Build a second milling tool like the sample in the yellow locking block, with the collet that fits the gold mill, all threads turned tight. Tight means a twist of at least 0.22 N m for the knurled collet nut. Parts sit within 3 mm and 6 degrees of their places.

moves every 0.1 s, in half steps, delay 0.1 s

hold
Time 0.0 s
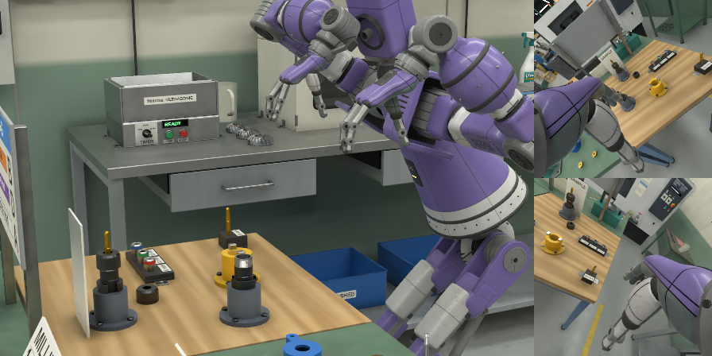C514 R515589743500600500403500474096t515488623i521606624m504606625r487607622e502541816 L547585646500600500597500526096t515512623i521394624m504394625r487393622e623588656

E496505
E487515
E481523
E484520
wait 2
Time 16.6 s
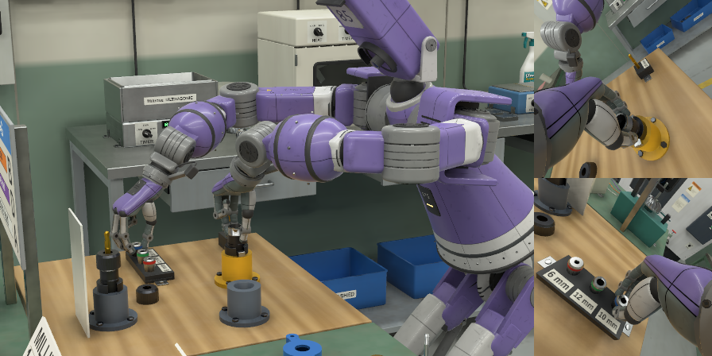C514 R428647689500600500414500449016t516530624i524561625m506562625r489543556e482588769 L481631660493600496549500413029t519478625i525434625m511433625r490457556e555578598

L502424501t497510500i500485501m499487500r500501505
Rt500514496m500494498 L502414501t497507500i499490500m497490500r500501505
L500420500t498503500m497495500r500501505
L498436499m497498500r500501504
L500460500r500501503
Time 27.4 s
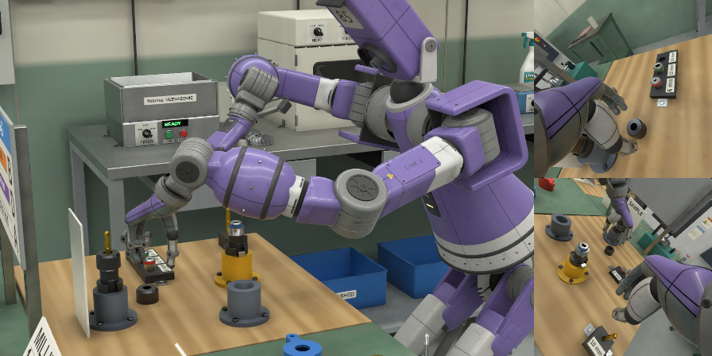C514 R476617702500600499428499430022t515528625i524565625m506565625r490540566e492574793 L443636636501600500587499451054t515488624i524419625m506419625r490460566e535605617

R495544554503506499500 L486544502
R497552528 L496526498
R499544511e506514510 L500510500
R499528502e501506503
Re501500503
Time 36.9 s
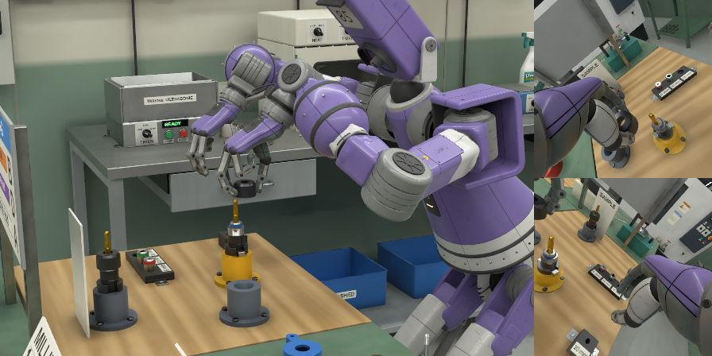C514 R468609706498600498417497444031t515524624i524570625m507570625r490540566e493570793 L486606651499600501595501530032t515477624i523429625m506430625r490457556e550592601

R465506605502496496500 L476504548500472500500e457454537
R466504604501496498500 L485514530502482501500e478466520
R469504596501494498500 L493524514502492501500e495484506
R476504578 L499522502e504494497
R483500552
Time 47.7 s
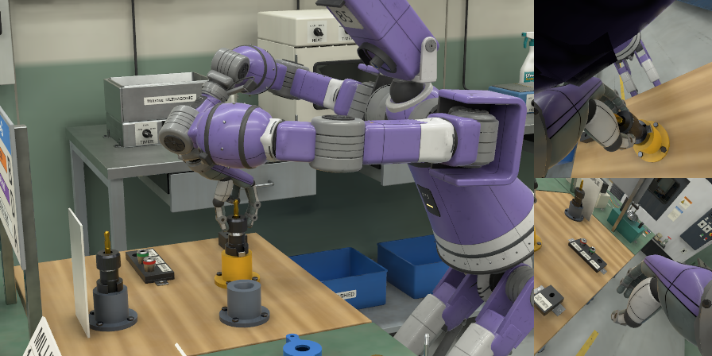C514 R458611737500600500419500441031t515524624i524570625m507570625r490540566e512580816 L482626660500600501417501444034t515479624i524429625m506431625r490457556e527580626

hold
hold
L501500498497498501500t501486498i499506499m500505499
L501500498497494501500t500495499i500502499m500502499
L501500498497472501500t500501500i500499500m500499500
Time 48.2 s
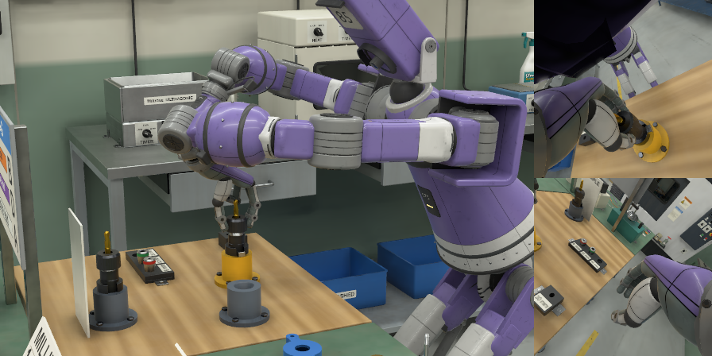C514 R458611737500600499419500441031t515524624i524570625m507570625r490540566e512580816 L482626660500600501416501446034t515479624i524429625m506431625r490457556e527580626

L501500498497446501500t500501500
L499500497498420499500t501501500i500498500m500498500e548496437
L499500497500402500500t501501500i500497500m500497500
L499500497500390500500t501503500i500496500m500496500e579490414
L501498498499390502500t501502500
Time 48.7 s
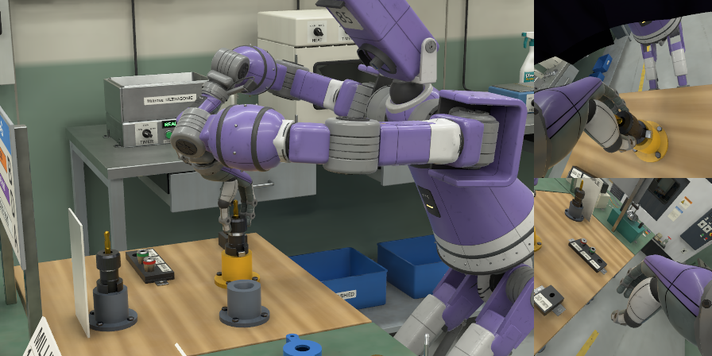C514 R458611737500600499419500441031t515524624i524570625m507570625r490540566e512580816 L482627660500600499454500411040t515482624i524427625m506428625r490457556e534579615

L501498498499388502500t500501500i500498500m500497500r500502504e579476432
L500500500502390501500r500501505
L500498500503396504500m500498500r500501505e568454463
L500500500501400503500r500501505e554434482
L500498500501410503500r500501505e540418500
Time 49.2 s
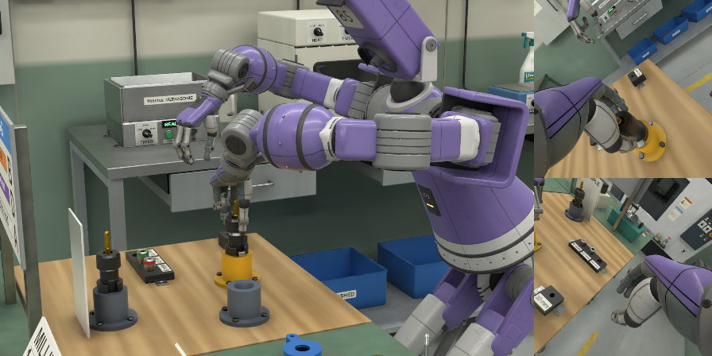C514 R458611736500600499419500441031t515524624i524570625m507570625r490540566e512580816 L482627660501600499545499411045t515484624i524424625m506424625r490458561e553573600

L500498500501418503500
L502500501502424501500e511448514
L502500501500422500500e498484508
L500500500500420500500e484520501
L498498499499414502500e468522511
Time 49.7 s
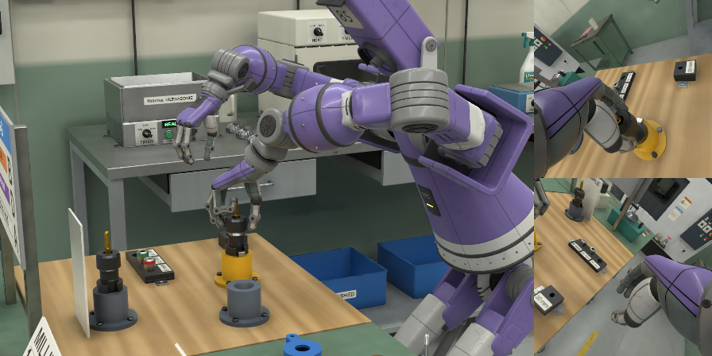C514 R458611737500600499419500441031t515524624i524570625m507570625r490540566e512580816 L482627660501600500593499464045t515484624i524424625m506423625r490459566e558558602

L497498501499402502500
L499500502499394502500e438476556
L499500502500392500500
L500500500500390500500
L500500500498390499500e431490579
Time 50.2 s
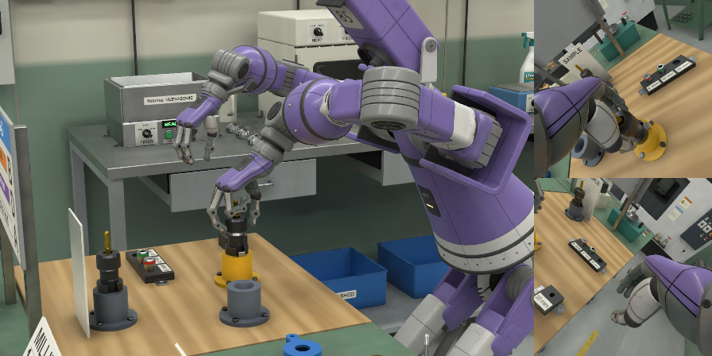C514 R458611737500600500419500441031t515524624i524570625m507570625r490540566e512580816 L482626660500600501588500547045t515484624i524424625m506423625r490459566e546558611

L500500500498390499500e437484589
L500500500499392497500
L502500501499392497500e453506570
L502502501499388497500
L501500503498396499500t500496500i500503500m500504500e467508562
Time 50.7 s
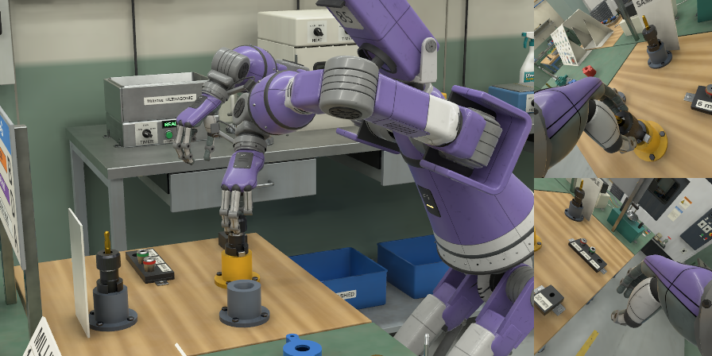C514 R458611737500600500419500441031t515524624i524570625m507570625r490540566e512580816 L482626660500600501512499599045t515484624i524424625m506423625r490459566e531557630

L501502503500410500500t500495500i500505500m500505500e476502553
L499498502500434500500t500495500m500505500
L500500500500466500500t500496500i500504500m500505500e494500517
L500500500500496500500t500499500i500499500m500501500
L500500500500530500500t500495499i499502500m500502499e511476501
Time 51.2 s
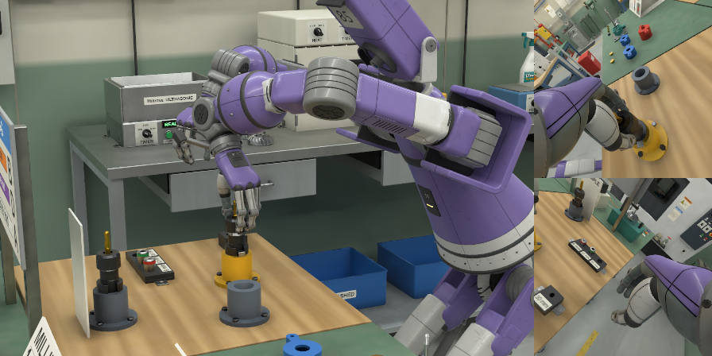C514 R458611736500600500419500441031t515524624i524570625m507570625r490540566e512580816 L482626660500600500447500585037t515480624i524428625m506428626r490459566e526559640

L500500500500558500500t501489498i499505499m500505498r500500497
L501500498500584500500t501483496i499509498m500508497
L501500498500602500500r500500497
L500500500500608500500t500483496i499509498m500509497r500500497e537490436
L500498500500612500500m500508498
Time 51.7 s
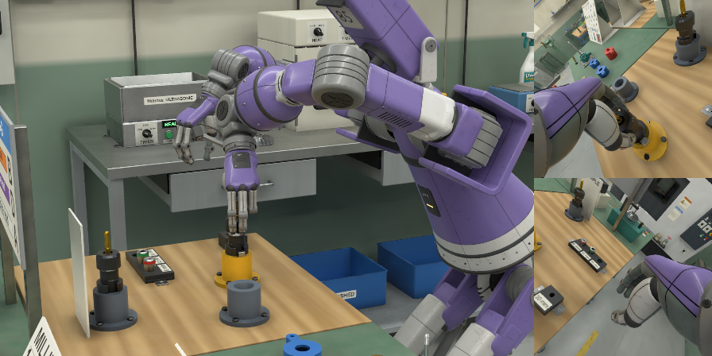C514 R458611737500600499419500441031t515524624i524570625m507570625r490540566e512580816 L482627660500600500498500600034t516478624i524429625m506429625r490459563e531553636

L500500500500608500500r500500497
L500500500500610500500r500499497e558502420
L500500500500608500500
L500500500500608500500r500499497e566518422
L500500500501608498500
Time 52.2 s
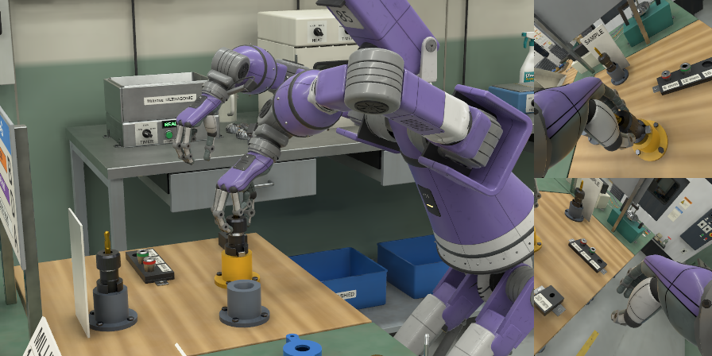C514 R458611737500600499419499441031t515524624i524570625m507570625r490540566e512580816 L482627660500600499582500558034t516478624i524429625m506428625r490459558e544553616

L500500500501606498500e563526438
L500500500502598501500r500499499
L502500501502590501500
L500500500502584501500
L500500500502584501500
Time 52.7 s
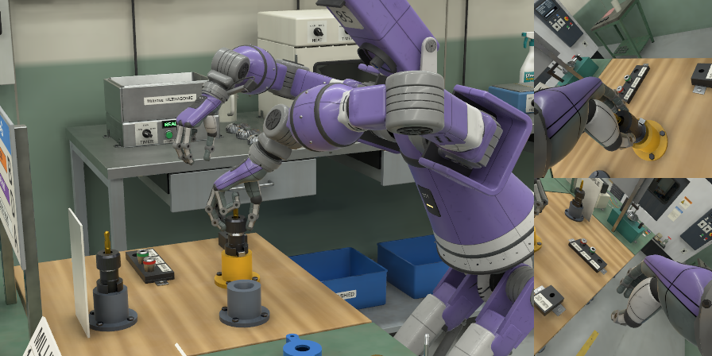C514 R458611737500600499419500441031t515524624i524570625m507570625r490540566e512580816 L482627660500600499596500473034t515477624i524429625m506428625r490457556e557560601

L500500500500584500500
L500500500500588500500
L500500500500592500500
L500500500500600500500
L501500503500606500500e430538541
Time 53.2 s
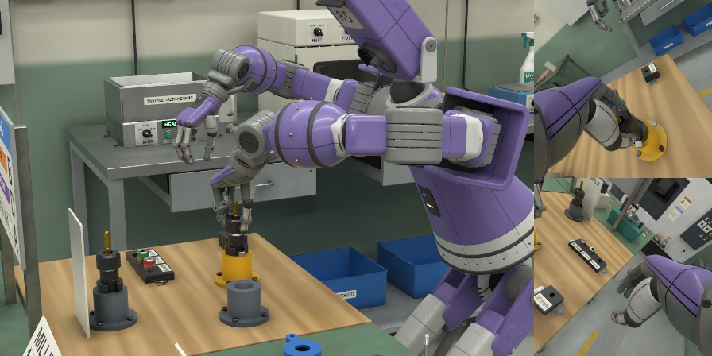C514 R458611737500600500419500441031t515524624i524570625m507570625r490540566e512580816 L482627659500600500551500414034t515478624i524429625m506428625r490457556e554573599

L501500503500610500500
L501500503500610500500
L502500501498610499500e420508578
L501500503498610499500
L501500503497596501500
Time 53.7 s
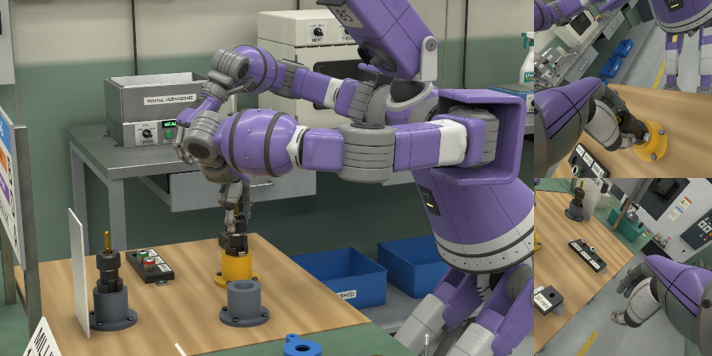C514 R458611736500600500419500441031t515524624i524570625m507570625r490540566e512580816 L482627659500600501460501408034t515478624i524429625m506429625r490457556e536581613

L502500501497580501500e457496563
L502500501497550501500
L502500501496524500500
Lt499483496i500507499
hold
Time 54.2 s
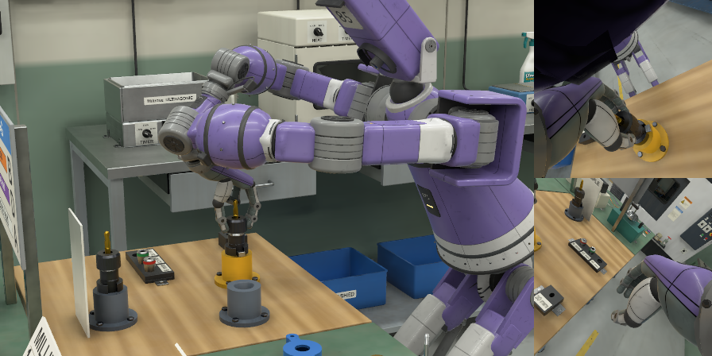C514 R458611737500600500419500441031t515524624i524570625m507570625r490540566e512580816 L482627660500600501416501445034t516479624i524430625m506429625r490457556e527581626

Lt499484497i499506499m500506498
Lt500493499i499502499m500503499
L500500500498498499500t501500500i500499500m500499500
L500500500498480499500t501501500
L500500500497456501500t501501500i500498500m500498500
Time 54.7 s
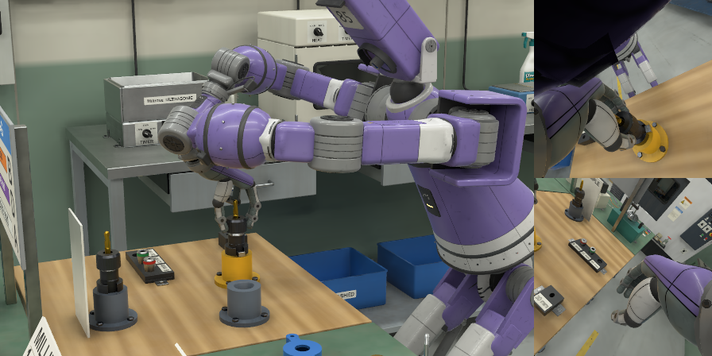C514 R458611737500600499419500441031t515524624i524570625m507570625r490540566e512580816 L482627660501600501417501444037t515481624i524429625m506429625r490457556e527581626

L501500498499428502500t500501500i500497500m500498500e539496441
L501500498499406502500t500502500i500496500m500496500
L501500498500394500500t500502500e574492416
L501502498500390500500
Re500502500 L499498497502390501500m500499500r500502504e580482431
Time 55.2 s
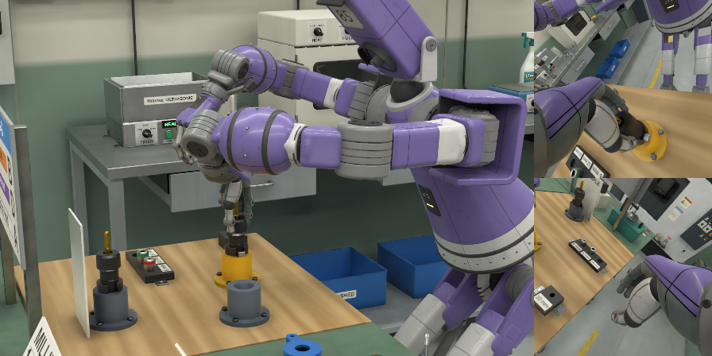C514 R458611736500600499419500441031t515524624i524570625m507570625r490540566e512580816 L482627660500600499475499403043t515483624i524425625m506425625r490457556e537580612

L498498499501390503500i500499500m500499500r500503506
L500498500501396503500r500503507e568462458
L500500500502400501500r500501506e557442475
L500498500502408501500
L500500500501414503500t500499500r500499503e529428505
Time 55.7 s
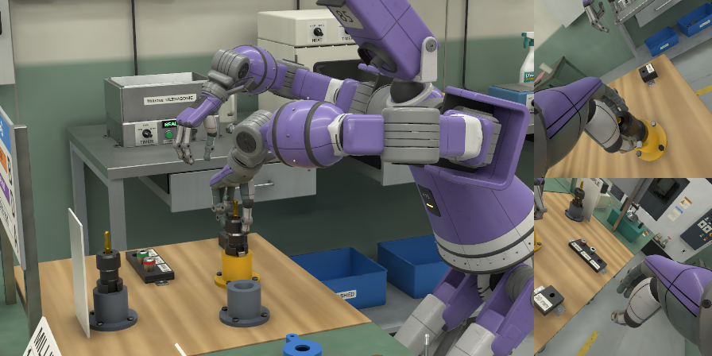C514 R458611737500600499419500441031t515524624i524570625m507570625r490540566e512580816 L482627660501600499562499422045t515484624i524424625m506423625r490460564e554572599

L502500501501420503500
L502500501500420500500e498470513
L502500501500418500500e483510507
L498500499500410500500
L498500499499402502500
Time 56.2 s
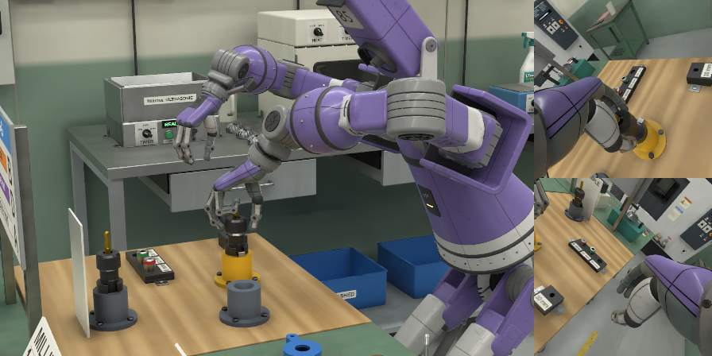C514 R458611737500600500419500441031t515524624i524570625m507570625r490540566e512580816 L482627660501600500599499483044t515483624i524424625m506423625r490460566e557561601

L499498502499396502500
L499498502500392500500e430478568
L500500500498390499500
L498500499498390499500e429486583
L499502502498390499500e436486587
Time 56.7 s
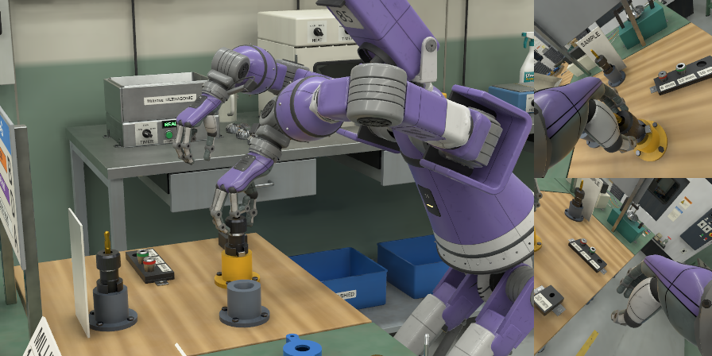C514 R458611737500600500419500441031t515524624i524570625m507570625r490540566e512580816 L482627660500600501573500569044t515483624i524424625m506423625r490460566e543558614

L502500501498390499500
L502500501499390497500e450510573
L502500501499392497500
L502500501499396497500t500497500i500503500m500503500e467508562
L502500501501410498500t500495500i500505500m500505500e477496555
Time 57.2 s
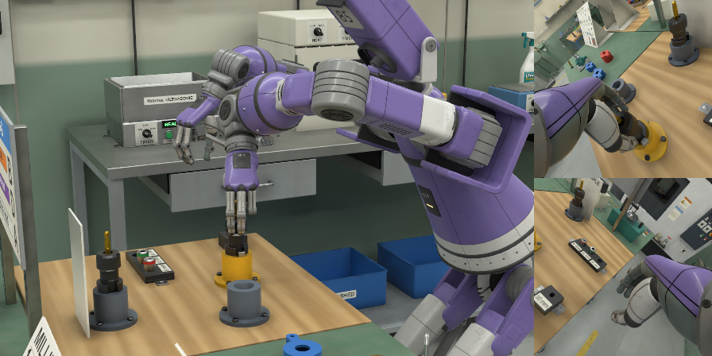C514 R458611737500600500419500441031t515524624i524570625m507570625r490540566e512580816 L482627660500600500485500599044t515483624i524424625m506423625r490460566e529558632

L499498502500432500500m500505500e487490543
L499500502500462500500t500501500i500504500m500505500
L500500500500492500500t500501500i499500500m500502500
L500500500500528500500t501493499i499502500m500503499r500500499
L500500500500556500500t501486498i499505499m500505498r500500497e515476488
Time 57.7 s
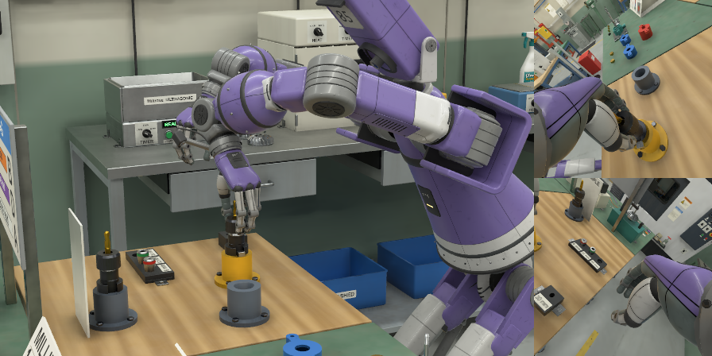C514 R458611736500600500419500441031t515524624i524570625m507570625r490540566e512580816 L482627660500600500449500586038t515481624i524428625m506428626r490460566e526558641

L500500500500584500500t501482496i499508498m500508497e524474470
L500500500500600500500i499509498r500500497
L500500500500608500500t500483496i499509498m500509497r500500497
L500500500500608500500
L500500500500610500500r500500497e552488428
